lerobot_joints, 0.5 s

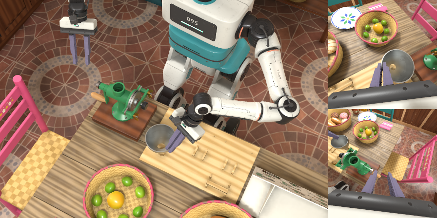R joints 83 72 -53 114 -86 89 19, 476 -294 276, 43 25 -87, 43 -90 -4, 38. L joints 75 47 -69 109 -112 78 44, 546 160 141, 42 -22 -88, -27 -96 11, 6. Torso joints 314. Base. Camera 1127 524 1664, -41 -27 -87, -55 84 -1
{"right_j1.pos": 82.9, "right_j2.pos": 71.5, "right_j3.pos": -53.4, "right_j4.pos": 114.4, "right_j5.pos": -86.4, "right_j6.pos": 89.1, "right_j7.pos": 18.5, "right_grip.pos": 30, "left_j1.pos": 74.6, "left_j2.pos": 47.4, "left_j3.pos": -68.7, "left_j4.pos": 108.9, "left_j5.pos": -111.7, "left_j6.pos": 78.3, "left_j7.pos": 44.5, "left_grip.pos": 4, "t1.pos": 313.6, "forward.pos": 0.0, "left.pos": 0.0, "turn_left.pos": 0.0}

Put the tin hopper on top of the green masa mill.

{"right_j1.pos": 83.3, "right_j2.pos": 71.3, "right_j3.pos": -53.5, "right_j4.pos": 114.1, "right_j5.pos": -86.2, "right_j6.pos": 89.4, "right_j7.pos": 18.5, "right_grip.pos": 30, "left_j1.pos": 88.0, "left_j2.pos": 38.4, "left_j3.pos": -65.2, "left_j4.pos": 106.6, "left_j5.pos": -101.4, "left_j6.pos": 89.7, "left_j7.pos": 47.0, "left_grip.pos": 0, "t1.pos": 311.1, "forward.pos": 0.0, "left.pos": 0.0, "turn_left.pos": 0.0}
